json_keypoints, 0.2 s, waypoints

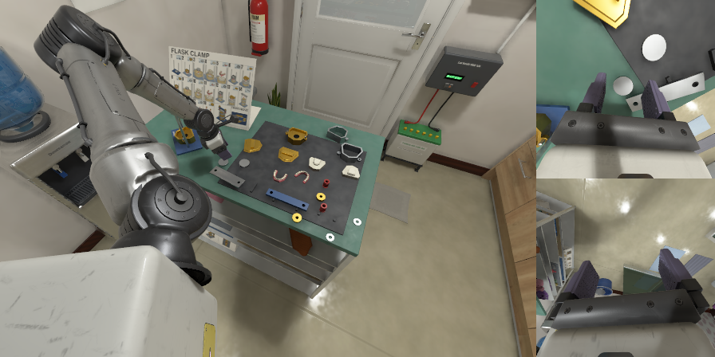R 479 -335 299, 0 0 -100, 0 -100 0, 94. L 72 690 71, 33 8 -94, 22 -98 0, 56. Base. Head 83 53. Camera 169 74 676, 7 60 -80, 99 -12 0
{"right": {"points": [478.7, -335.4, 419.3, 478.8, -278.5, 299.3, 478.8, -392.5, 299.4]}, "left": {"points": [32.2, 680.9, 183.6, 80.2, 653.1, 70.6, 63.7, 727.4, 71.0]}, "base": [0.0, 0.0, 0.000], "head": [1.450, 0.920]}

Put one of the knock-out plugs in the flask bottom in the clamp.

{"left": {"points": [31.9, 679.8, 166.5, 80.0, 651.9, 53.6, 63.4, 726.2, 53.9]}, "head": [1.448, 0.920]}
